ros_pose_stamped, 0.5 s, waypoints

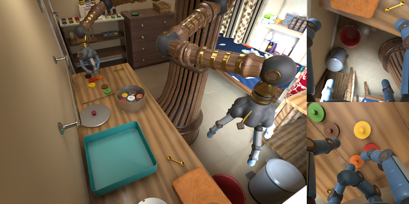R 602 -409 112, 3 19 -98, -16 -97 -19, 19, tips 0 -64 179, 22 0 179, 0 -26 113, -22 0 178. L 557 674 283, 0 0 -100, 70 -71 0, 195, tips 0 110 179, 110 0 179, 0 -110 179, -110 0 179. Base. Camera 1066 709 798, -53 -52 -67, -71 71 1
right_pose: {position: {x: 0.6018, y: -0.4086, z: 0.1123}, orientation: {x: -0.992, y: 0.080, z: -0.005, w: 0.094}}
right_gripper: {position: 0.0190}
right_thumb: {thumb_x: 0.0000, thumb_y: -0.0644, thumb_z: 0.1792}
right_index: {index_x: 0.0220, index_y: 0.0000, index_z: 0.1789}
right_middle: {middle_x: 0.0000, middle_y: -0.0258, middle_z: 0.1131}
right_ring: {ring_x: -0.0224, ring_y: 0.0000, ring_z: 0.1785}
left_pose: {position: {x: 0.5566, y: 0.6736, z: 0.2835}, orientation: {x: -0.925, y: -0.380, z: 0.002, w: 0.001}}
left_gripper: {position: 0.1954}
left_thumb: {thumb_x: 0.0000, thumb_y: 0.1097, thumb_z: 0.1789}
left_index: {index_x: 0.1098, index_y: 0.0000, index_z: 0.1788}
left_middle: {middle_x: 0.0000, middle_y: -0.1098, middle_z: 0.1788}
left_ring: {ring_x: -0.1098, ring_y: 0.0000, ring_z: 0.1788}
base: {forward: 0.0000, left: 0.0000, turn_left: 0.000}

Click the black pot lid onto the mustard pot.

right_pose: {position: {x: 0.6131, y: -0.5024, z: 0.0799}, orientation: {x: -0.981, y: 0.167, z: -0.016, w: 0.095}}
right_gripper: {position: 0.0191}
right_thumb: {thumb_x: 0.0000, thumb_y: -0.0645, thumb_z: 0.1792}
right_index: {index_x: 0.0219, index_y: 0.0007, index_z: 0.1789}
right_middle: {middle_x: 0.0000, middle_y: -0.0257, middle_z: 0.1131}
right_ring: {ring_x: -0.0225, ring_y: 0.0000, ring_z: 0.1785}
left_pose: {position: {x: 0.5567, y: 0.6732, z: 0.2839}, orientation: {x: -0.925, y: -0.380, z: 0.002, w: 0.001}}
